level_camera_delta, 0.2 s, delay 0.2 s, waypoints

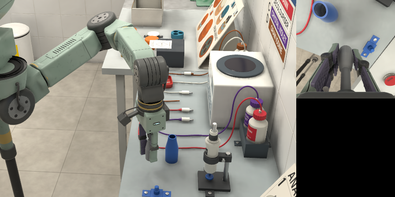R 5 741 910, 1 100 0, 36 0 -93, 28. Base. Camera 824, 0 53 85, 100 0 0

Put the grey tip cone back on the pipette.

R500440500500401500486 B500500500
